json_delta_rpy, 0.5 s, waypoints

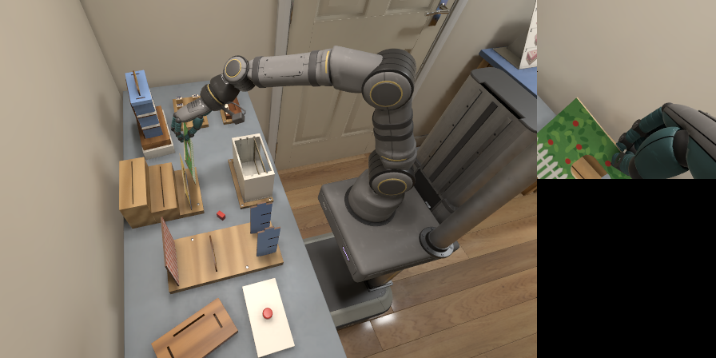R 538 -212 247, 25 -1 -97, 97 3 25, 0, tips 14 38 103, 18 49 105, 4 47 107. Base. Camera 508 349 810, -20 -55 -81, -96 27 5

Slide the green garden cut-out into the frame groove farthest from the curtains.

{"arm": {"position": {"x": -159.7, "y": 2.0, "z": 6.1}, "rotation": {"roll": -0.9, "pitch": 0.4, "yaw": 2.0}, "thumb": {"thumb_x": 0.2, "thumb_y": 9.6, "thumb_z": -4.4}, "index": {"index_x": -0.8, "index_y": -4.9, "index_z": -1.3}, "middle": {"middle_x": 0.2, "middle_y": -4.9, "middle_z": -2.1}}}
